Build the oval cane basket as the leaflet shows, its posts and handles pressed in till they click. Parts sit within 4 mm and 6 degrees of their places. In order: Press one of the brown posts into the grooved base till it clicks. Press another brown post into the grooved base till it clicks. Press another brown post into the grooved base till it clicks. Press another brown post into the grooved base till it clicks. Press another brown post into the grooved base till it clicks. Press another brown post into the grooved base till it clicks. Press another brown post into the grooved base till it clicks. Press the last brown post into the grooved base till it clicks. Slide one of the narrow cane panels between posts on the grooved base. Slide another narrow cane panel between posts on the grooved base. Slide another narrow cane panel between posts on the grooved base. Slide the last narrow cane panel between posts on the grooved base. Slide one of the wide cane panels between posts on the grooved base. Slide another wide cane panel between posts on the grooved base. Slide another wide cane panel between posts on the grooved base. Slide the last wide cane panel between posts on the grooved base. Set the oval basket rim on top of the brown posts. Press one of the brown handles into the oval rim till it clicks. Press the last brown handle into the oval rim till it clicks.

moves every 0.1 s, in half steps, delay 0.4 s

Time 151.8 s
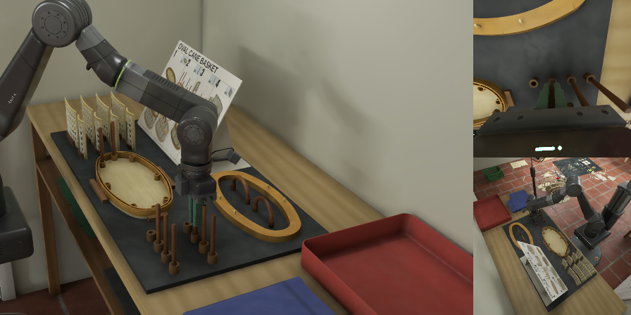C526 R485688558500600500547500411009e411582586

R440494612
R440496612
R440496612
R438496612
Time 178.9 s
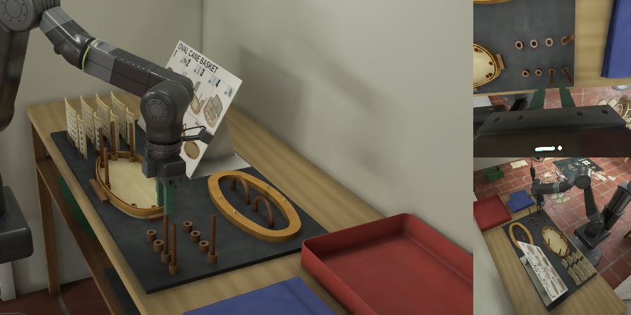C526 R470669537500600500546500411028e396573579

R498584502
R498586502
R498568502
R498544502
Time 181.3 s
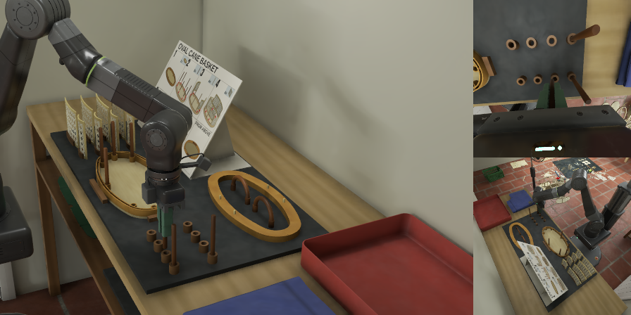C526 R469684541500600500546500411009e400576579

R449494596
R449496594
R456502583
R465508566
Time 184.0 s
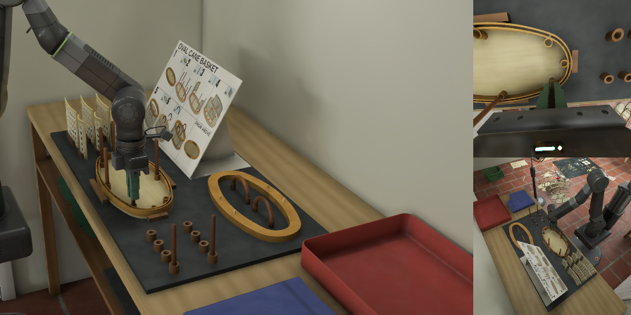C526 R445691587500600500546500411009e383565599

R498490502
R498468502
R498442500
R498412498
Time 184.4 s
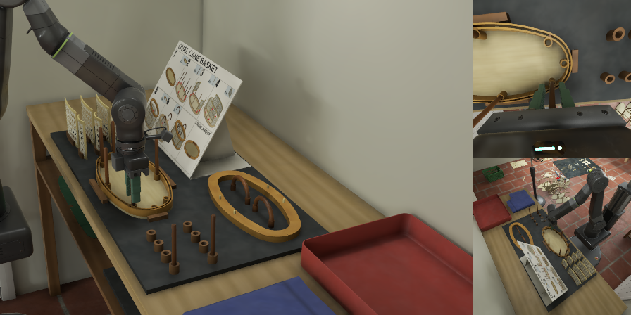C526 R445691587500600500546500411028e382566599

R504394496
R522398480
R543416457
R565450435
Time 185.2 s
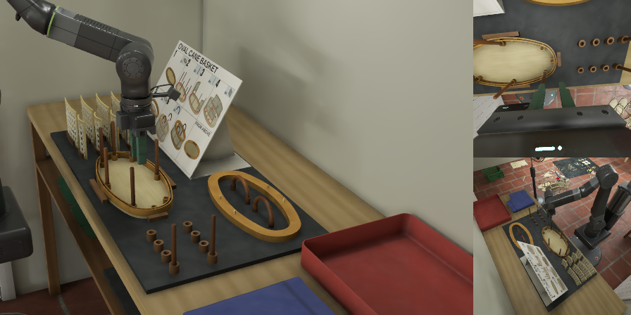C526 R452661580501600500546500411028e369561597

R582502418
R582502418
R580504420
R569514431
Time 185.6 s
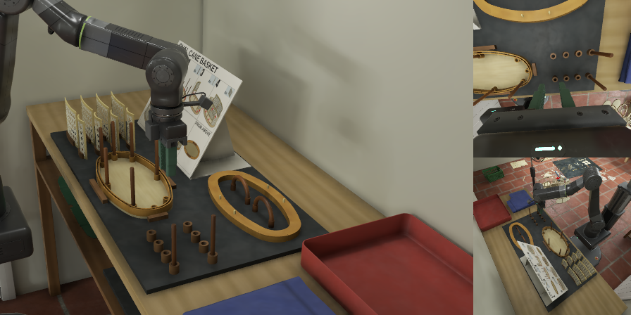C526 R471661562500600500546500411028e387567591

R552526448
R528532470
R509528491
R498514500
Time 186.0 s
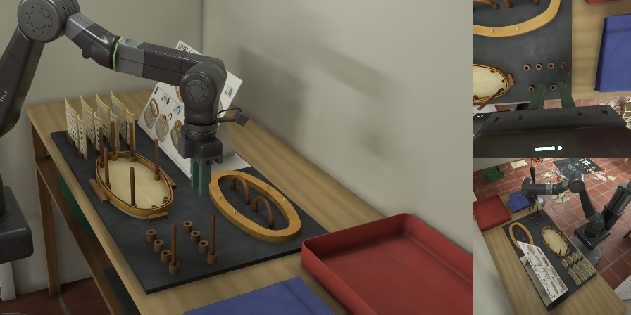C526 R490662544500600500546500411028e406579582

R496504502
hold
hold
R498530502
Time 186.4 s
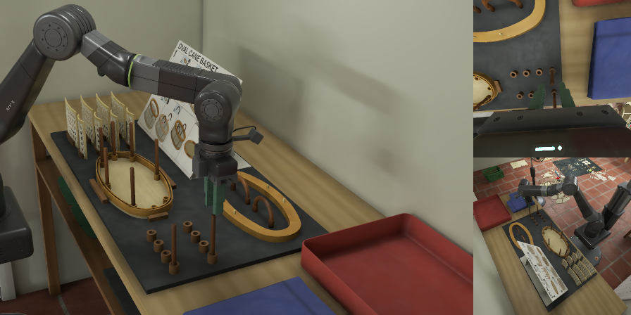C526 R495668538500600500546500411028e414587577

R498564500
R498584500
R498586500
R496568502
R496542502
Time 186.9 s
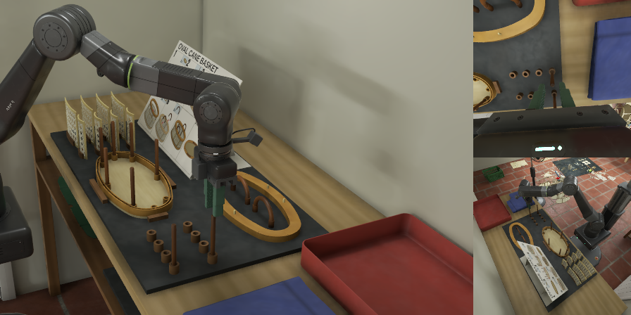C526 R495671538500600500546500411028e415587577

R498520502
hold
hold
hold
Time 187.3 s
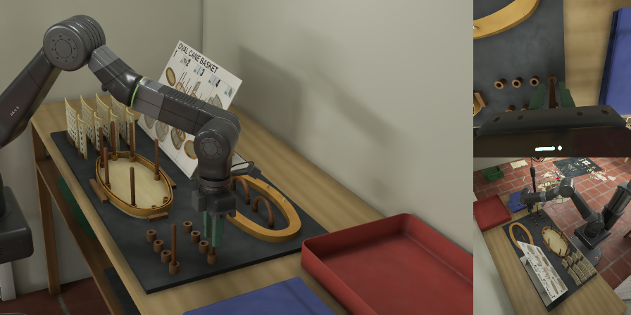C526 R495689538500600500546500411028e419592576

hold
hold
R496496500
hold
hold
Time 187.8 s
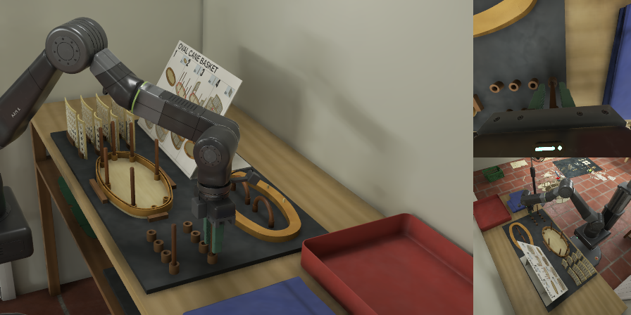C526 R495692538500600500546500411028e420593575

R498498500
hold
R498498500500500500472
hold
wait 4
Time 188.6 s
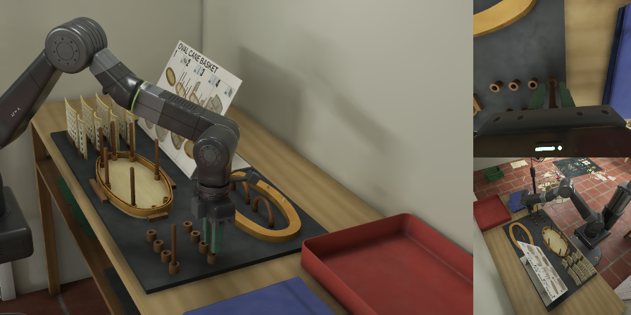C526 R495692538500600500546500411028e420593575

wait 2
R498472502
R493446508
R475446540
R456462579
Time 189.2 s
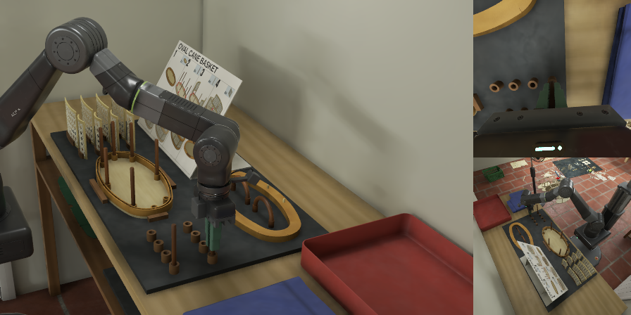C526 R495692538500600500546500411009e420593575

R446476604
R440488610
R438494612
R440494612
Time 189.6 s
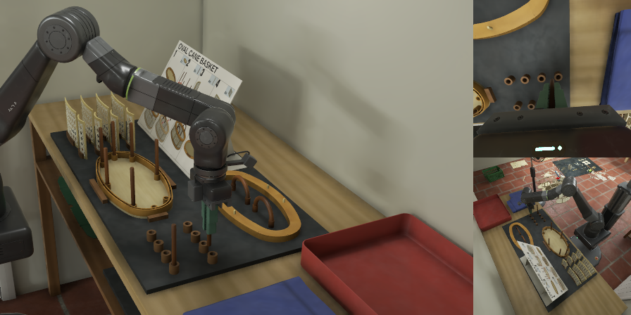C526 R492683544500600500546500411009e416588578

R440492612
R440494610
R444498602
R451506587
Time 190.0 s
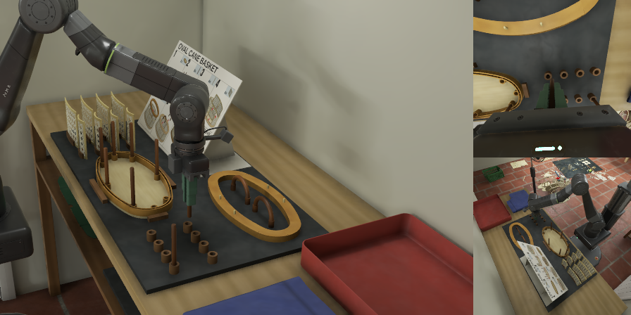C526 R479681568500600499546499411009e403577590

R470516554
R486524521
R496518506
hold
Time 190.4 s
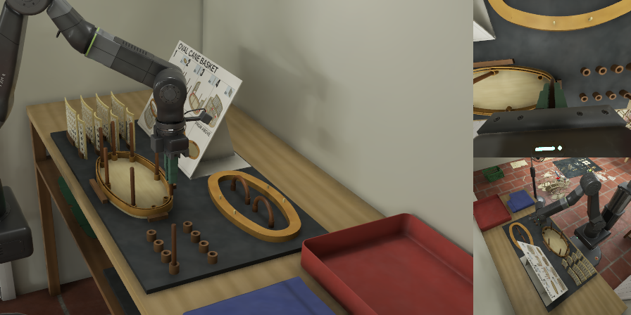C526 R467680592500600499546499411009e392570600

hold
hold
hold
hold
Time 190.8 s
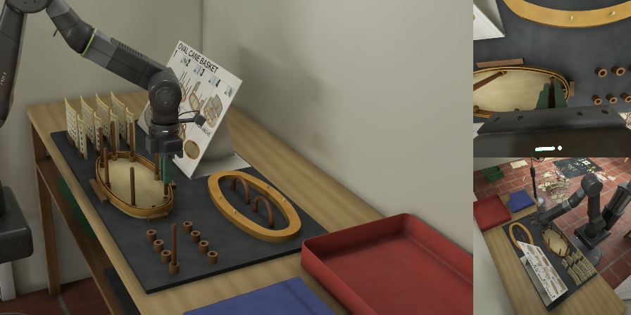C526 R464684597500600500546500411009e391569603

hold
R498510500
R498522500
R498530500
R500532500
R498528500
R498526500
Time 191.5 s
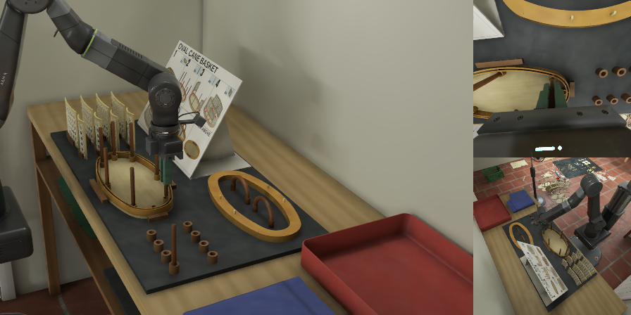C526 R464686597500600500546500411009e391570603

R498526500
hold
hold
R498520500500500500519
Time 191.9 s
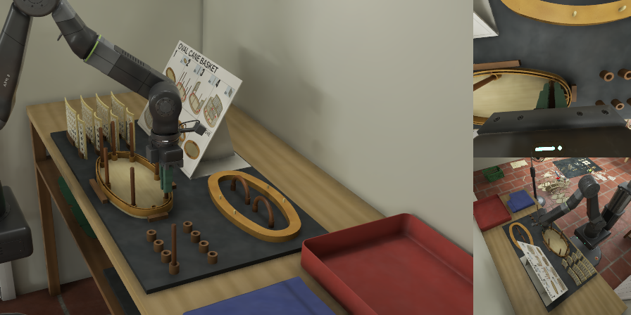C526 R464690597500600500546500411009e395571603

R498514500
R498508500
R498502500
R498490500
R498486500
R498468500
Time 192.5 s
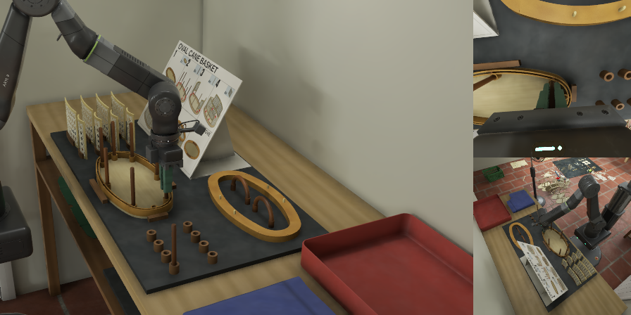C526 R464691597500600500546500411013e395571603

R498444500
R498414500
R498394494
R502398470
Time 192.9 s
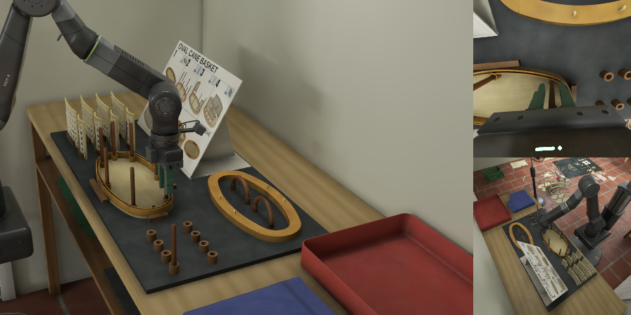C526 R464690596500600500546500411028e394571603

R508416440
R513452411
R516484393
R517502385
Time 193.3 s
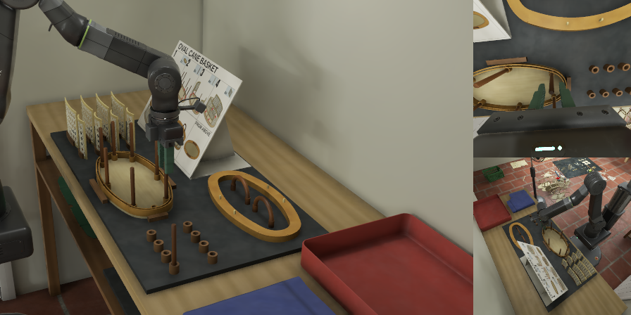C526 R464673596500600500546500411028e385566602

R517506385
R517506385
R517504385
R516506387
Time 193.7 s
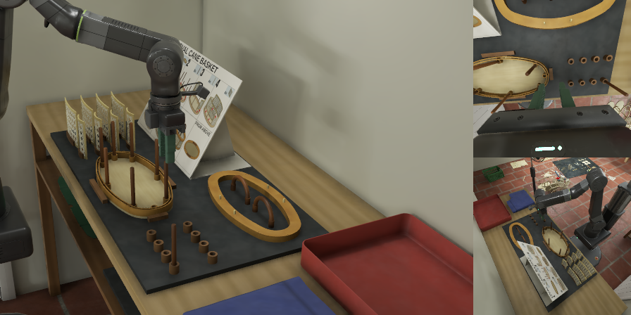C526 R467661578500600500546500411028e384566595

R516506389
R513510401
R510516421
R505522454
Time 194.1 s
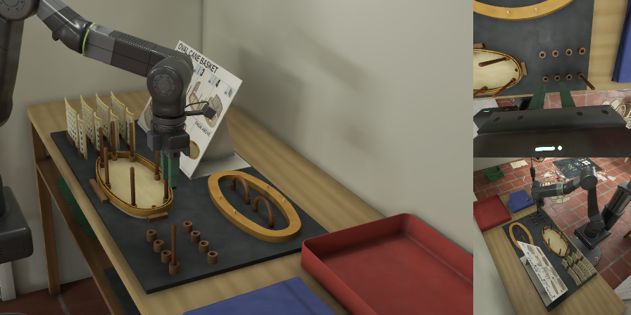C526 R471662552500600501546501411028e392570586

R501524484
R498514498
R498504500
hold
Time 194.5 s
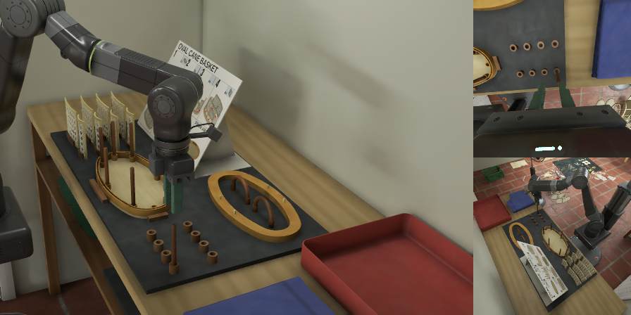C526 R475665530500600501546501411028e400576575

hold
hold
hold
R498530502
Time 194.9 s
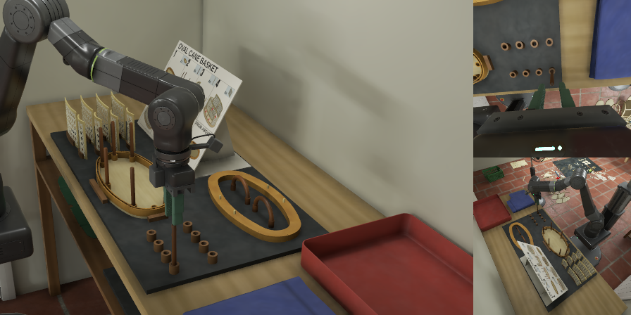C526 R475669527500600500546500411028e401578574

R498562502
R498584502
R498586502
R498570502
R498544500
R498520500
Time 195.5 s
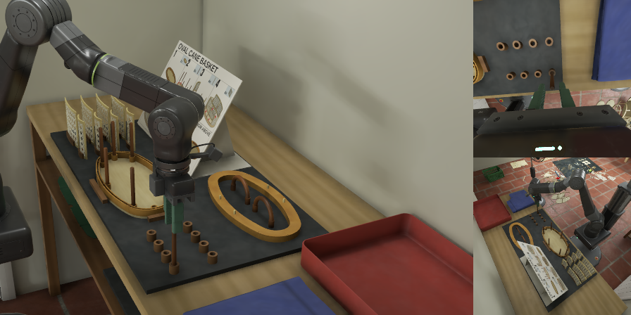C526 R475676527500600500546500411028e403579573

hold
hold
hold
R498498502500500500472
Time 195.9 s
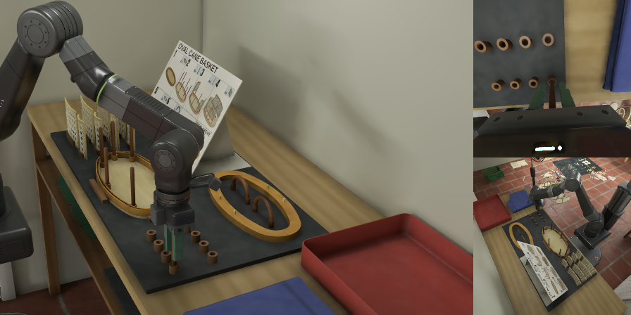C526 R475691527500600500546500411028e409584571

hold
hold
hold
hold
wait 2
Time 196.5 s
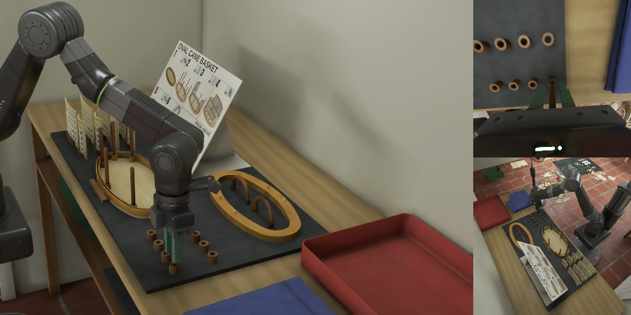C526 R475692528500600500546500411018e409584571

hold
R498472500
R495446508
R485446541
R476462578
R468478602
R466488610
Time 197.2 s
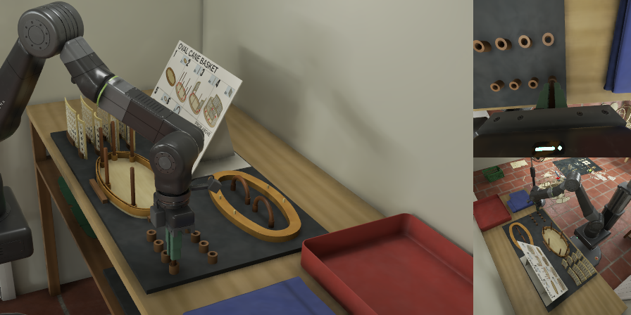C526 R475690527500600500546500411009e408584571

R463494614
R463494614
R464494612
R466494610
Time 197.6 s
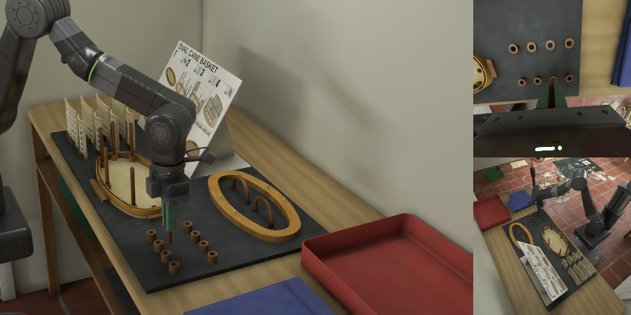C526 R471681542500600500546500411009e400576580

R469500600
R474506582
R484516549
R493524520
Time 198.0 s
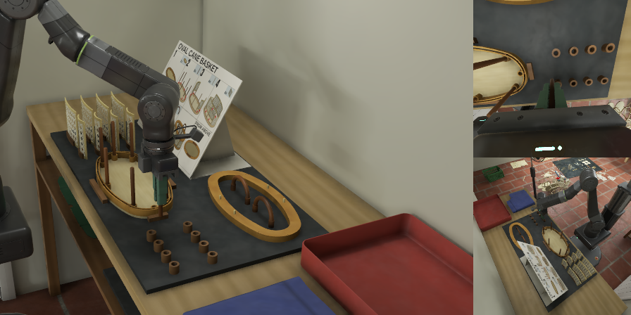C526 R463680567500600500546499411009e390569591

R498518504
hold
hold
R498498500
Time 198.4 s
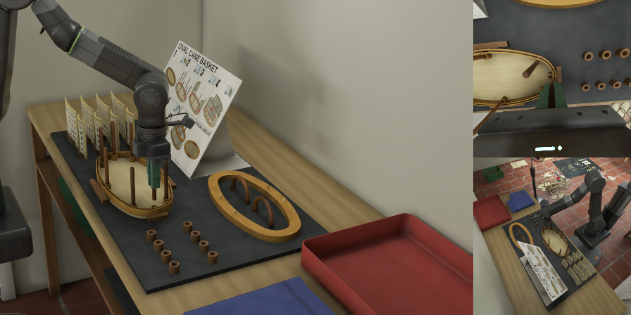C526 R458682585500600500546500411009e386567598

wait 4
R498510500
R498522500
R498530500
R498532500
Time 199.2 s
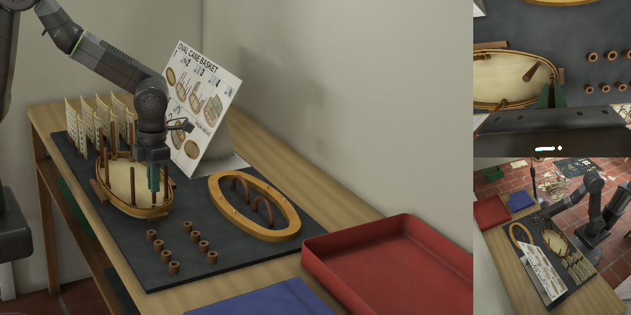C526 R458684585500600500546500411009e387567598

R498532500
R498526502
R498528500
hold
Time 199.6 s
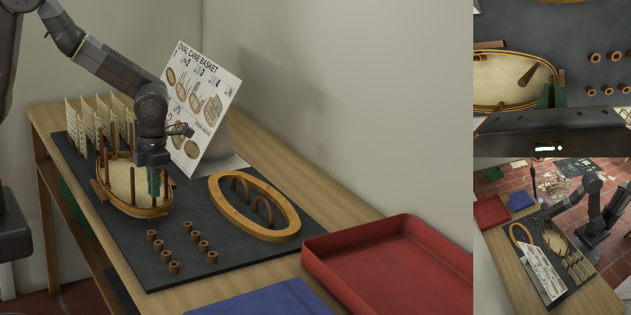C526 R458688585500600500546500411009e390569598

hold
R498520502500500500515
R498514502
R498508500
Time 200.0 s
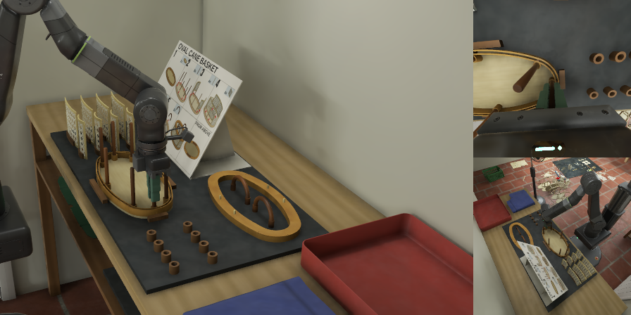C526 R458690585501600500546500411009e391569598

R500498500
R498490500
R498484502
R498466502
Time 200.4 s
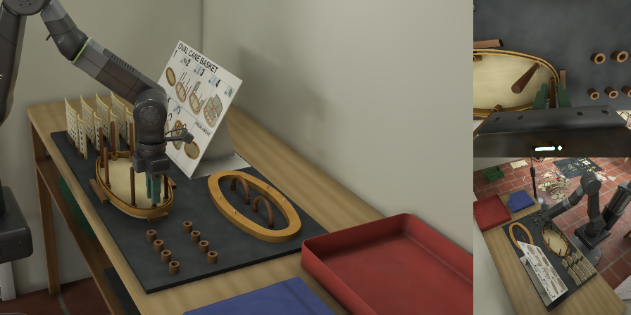C526 R458692585500600500546500411024e391569598

R500440500
R498410500
R494390504500498500500
R478390522500490502500
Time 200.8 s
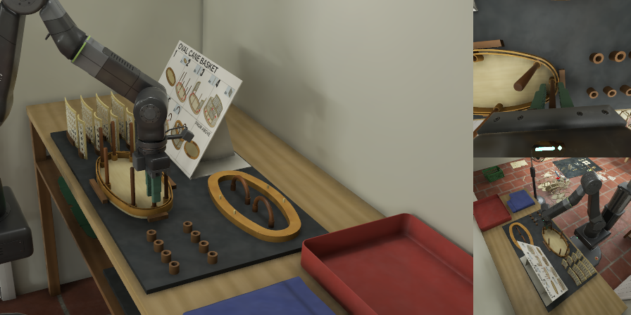C526 R458689585500600500546500411024e390569598

R463408545500480502500
R445446572500468500500
R429482589500456500500
R423500595500448500500
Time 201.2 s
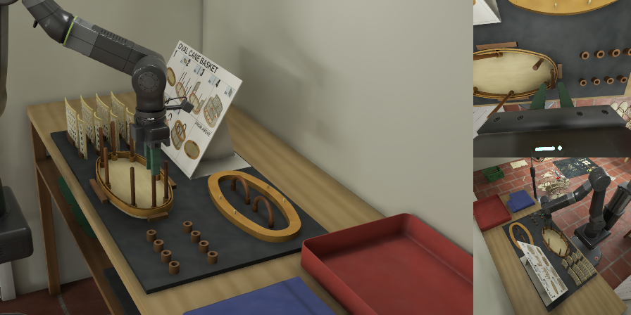C526 R457669586501600500548500412024e379564598

R423508597500440500500
R423510597500436500500
R423508597500434502500
R423508597502432502500
